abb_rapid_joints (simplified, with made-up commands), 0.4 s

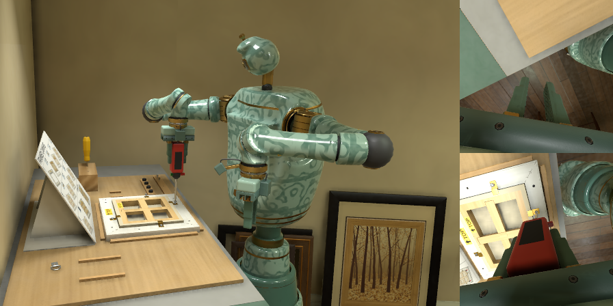R joints 88 35 -72 128 -135 132 144, 342 -117 1081, 1 0 -100, -99 17 -1, 42. L joints 102 84 -95 121 -125 111 -49, 364 398 1044, 0 0 -100, -77 -63 0, 24. Torso joints 364. Base. Camera 944 1241 1450, -50 -83 -22, -86 51 5
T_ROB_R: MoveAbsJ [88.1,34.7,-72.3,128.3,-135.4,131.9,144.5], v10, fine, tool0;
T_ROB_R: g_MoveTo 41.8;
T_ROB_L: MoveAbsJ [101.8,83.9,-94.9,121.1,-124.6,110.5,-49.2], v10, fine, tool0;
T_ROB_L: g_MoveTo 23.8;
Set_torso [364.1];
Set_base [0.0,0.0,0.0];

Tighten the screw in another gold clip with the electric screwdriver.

T_ROB_R: MoveAbsJ [86.9,34.9,-72.8,128.4,-136.0,131.0,144.7], v20, fine, tool0;
T_ROB_R: g_MoveTo 31.6;
T_ROB_L: MoveAbsJ [101.9,83.8,-94.9,121.0,-124.6,110.6,-49.2], v10, fine, tool0;
